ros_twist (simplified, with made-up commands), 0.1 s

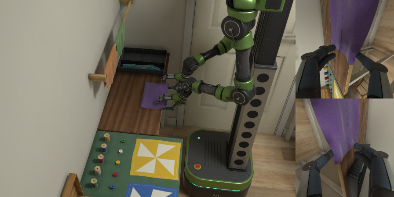R 422 -92 18, 85 1 -53, 53 0 85, 45, tips 0 -31 146, 12 30 147, -12 31 147. L 421 105 18, 85 1 -53, -53 0 -85, 45, tips 0 32 145, 12 -30 147, -12 -30 147. Base. Camera 297 1669 1506, 10 -73 -68, -99 -14 0

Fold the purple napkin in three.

right_twist: {linear: {x: -0.009, y: 0.003, z: 0.007}, angular: {x: 0.00, y: 0.00, z: 0.00}}
right_gripper: {position: 0.045}
right_thumb: {thumb_x: 0.000, thumb_y: 0.000, thumb_z: 0.000}
right_index: {index_x: 0.000, index_y: 0.000, index_z: 0.000}
right_middle: {middle_x: 0.000, middle_y: 0.000, middle_z: 0.000}
left_twist: {linear: {x: -0.008, y: 0.001, z: 0.007}, angular: {x: 0.00, y: 0.00, z: 0.00}}
left_gripper: {position: 0.045}
left_thumb: {thumb_x: 0.000, thumb_y: 0.000, thumb_z: 0.000}
left_index: {index_x: 0.000, index_y: 0.000, index_z: 0.000}
left_middle: {middle_x: 0.000, middle_y: 0.000, middle_z: 0.000}
cmd_vel: {linear: {x: 0.000, y: 0.000}, angular: {z: 0.00}}
